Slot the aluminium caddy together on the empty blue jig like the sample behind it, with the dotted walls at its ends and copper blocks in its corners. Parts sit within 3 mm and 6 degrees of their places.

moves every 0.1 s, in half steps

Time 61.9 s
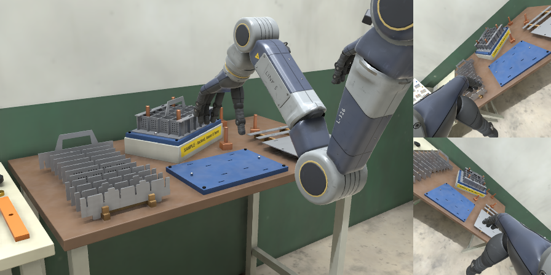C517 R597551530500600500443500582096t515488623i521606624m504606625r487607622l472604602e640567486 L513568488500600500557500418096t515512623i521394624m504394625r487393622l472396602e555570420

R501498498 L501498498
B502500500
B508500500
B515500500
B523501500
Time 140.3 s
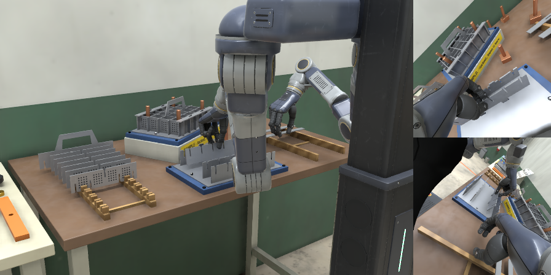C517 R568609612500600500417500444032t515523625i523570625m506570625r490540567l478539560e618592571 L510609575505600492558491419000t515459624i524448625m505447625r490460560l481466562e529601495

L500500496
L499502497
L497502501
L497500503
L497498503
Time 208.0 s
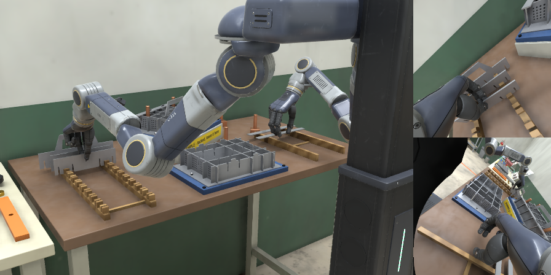C517 R568609612501600500417500444032t515523625i523570625m506570625r490540567l478539560e618592571 L410613560500600500557500418000t515458623i523447625m507447625r490460562l481464559e470585480

Ll502502503
Ll502502504
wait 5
L503482499
L505466498500502500500
L523456488500510500500
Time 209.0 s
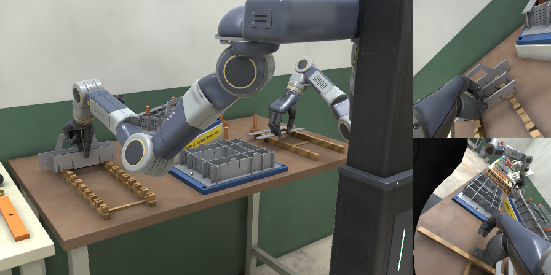C517 R568609612501600500417500444032t515523625i523570625m506570625r490540567l478539560e618592571 L410609560500600500556500417000t515458623i523447625m507447625r491460561l482466562e469584480

L542456477500518500500
L561466467501526498500
L572476463501534498500
L575482460498536499500
L577482461498536499500
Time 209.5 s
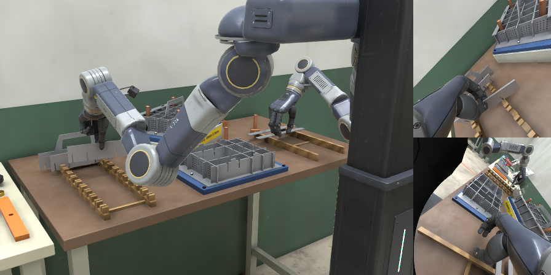C517 R568609612500600500417500444032t515523625i523570625m506570625r490540567l478539560e618592571 L426601551500600500534500406000t515459623i523447625m507447625r491460561l482466562e473589473

L577482461499536497500
L577482461501536498500
L577482461500536500500e515512476
L578482464498536499500
L579484472499536497500
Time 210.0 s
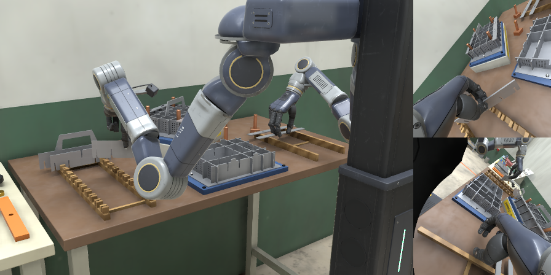C517 R568608612500600500417500444032t515523625i523570625m506570625r490540567l478539560e618592571 L446596541499600500501500400000t515459623i523447625m507447625r491460561l482466562e478593467

L579488481501536498500
L581490493501536498500
L584492503501536498500
L586494517502536496500
L587496526502536496500
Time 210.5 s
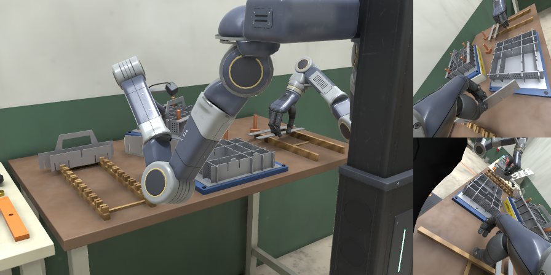C517 R568609612501600500417500444032t515523625i523570625m506570625r490540567l478539560e618592571 L466594540500600501471501404000t515459623i523447625m507447625r491460561l482466562e481596468

L588498533501536498500
L588498537501536498500
L588498539503536497500
L586500538503534497500e492490534
L586500538503534497500
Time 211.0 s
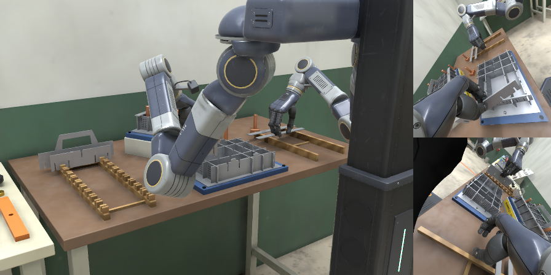C517 R568609612501600500417500444032t515523625i523570625m506570625r490540567l478539560e618592571 L490594550503600502441503420000t515458623i523447625m507447625r491460561l482466562e481594476

L586498538503534497500
L585500536503534497500
L579502533501532498500
L557510524503522499500
L529518512503512499500
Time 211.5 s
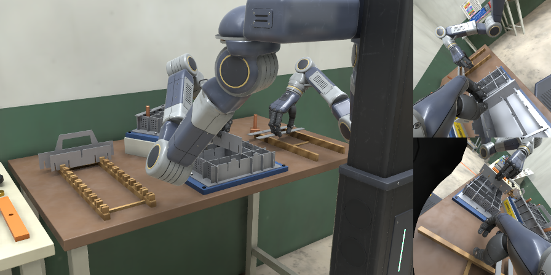C517 R568609612500600500417500444032t515523625i523570625m506570625r490540567l478539560e618592571 L512595561505600502419505442000t515458623i523447625m507447625r491460561l482466562e481591488

L510514502
hold
hold
L501498498
L501498498
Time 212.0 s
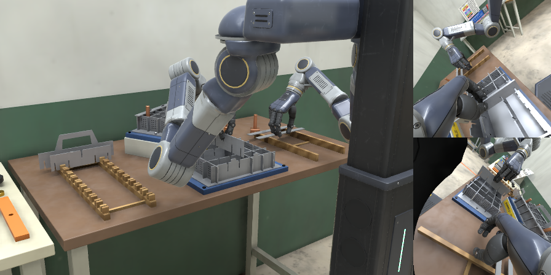C517 R568609612500600500417500444032t515523625i523570625m506570625r490540567l478539560e618592571 L515597562505600502417506444000t515458623i523447625m507447625r491460561l482466562e482592487

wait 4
L499498497
hold
L499500497
hold
hold
hold
L500500496
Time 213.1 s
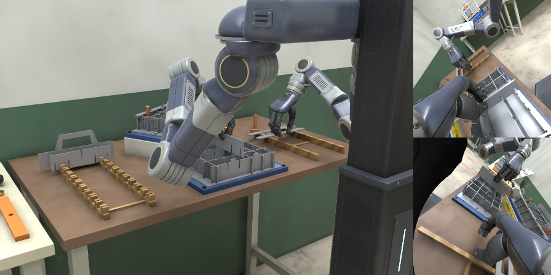C517 R568609612500600500417500444032t515523625i523570625m506570625r490540567l478539560e618592571 L514597562505600502417506444000t515458623i523447625m507447625r491460561l482466562e482592487

L499504493501502503500
L499508493
L500510496
L501510498
L501510498
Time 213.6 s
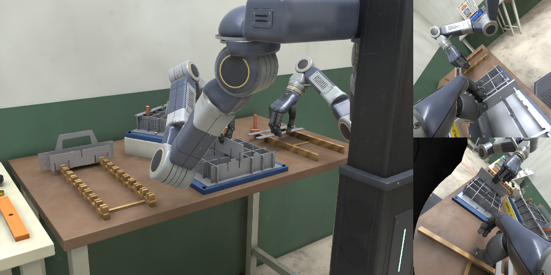C517 R568609612500600500417500444032t515523625i523570625m506570625r490540567l478539560e618592571 L514600561504600503417505445000t515458623i523447625m507447625r491460561l482466562e482593486

L501510498
L500510500
L498508499
L498508499
L498510499
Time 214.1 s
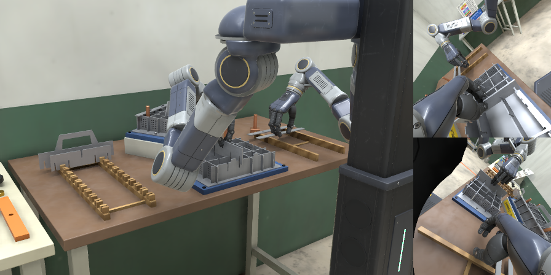C517 R568609612500600500417500444032t515523625i523570625m506570625r490540567l478539560e618592571 L514603562504600503417505445000t515458623i523447625m507447625r491460561l482466562e484594485

L498510499
L498510499
L500510500
L500510500
L501510498
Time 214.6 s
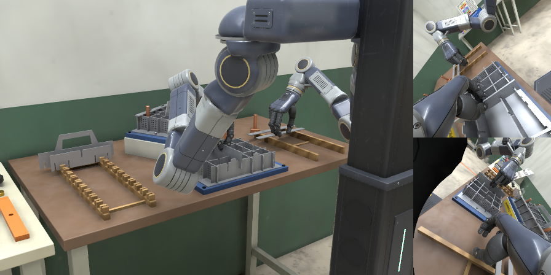C517 R568609612500600500417500444032t515523625i523570625m506570625r490540567l478539560e618592571 L513606562504600503417505445000t515458623i523447625m507447625r491460561l482466562e485595484

L501510498
L499508497
L499508497
L501510498
L501510498
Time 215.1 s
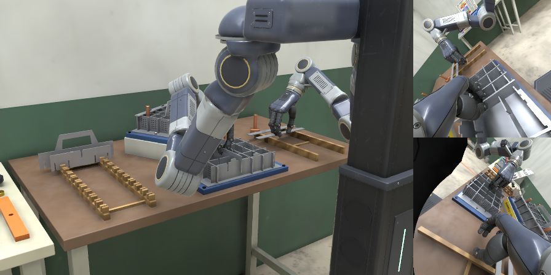C517 R568609612500600500417500444032t515523625i523570625m506570625r490540567l478539560e618592571 L513609562504600503417505445000t515458623i523447625m507447625r491460561l482466562e486596483

L499510497
L499510497
L501510498
L501508498
L501508498
